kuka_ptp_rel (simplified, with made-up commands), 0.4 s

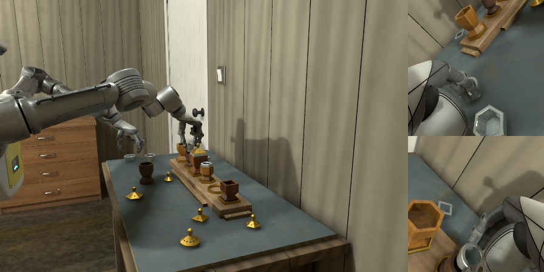R joints 107 11 -98 66 77 -55 72, 747 201 968, 0 0 -100, 97 26 0, 33, tips 14 24 134, 26 73 136, 7 73 135, -11 47 60. L joints 74 107 -94 123 89 -27 8, 526 488 896, 0 0 -100, -91 42 0, 77, tips 11 -4 134, 26 -97 135, 7 -98 135, -11 -43 71. Torso joints 635. Base. Camera 335 -1102 1295, 33 92 -21, 94 -35 -1

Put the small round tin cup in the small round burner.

R: PTP_REL {A1 -0.03, A2 0.33, A3 -0.04, A4 0.54, A5 -0.20, A6 0.01, A7 0.26}
R: GRIP(18.3)
R: SET_thumb({thumb_x 0.0, thumb_y -1.0, thumb_z -0.3})
L: PTP_REL {A1 0.01, A2 -0.03, A3 0.08, A4 0.28, A5 -0.54, A6 -0.09, A7 0.67}
L: GRIP(77.5)
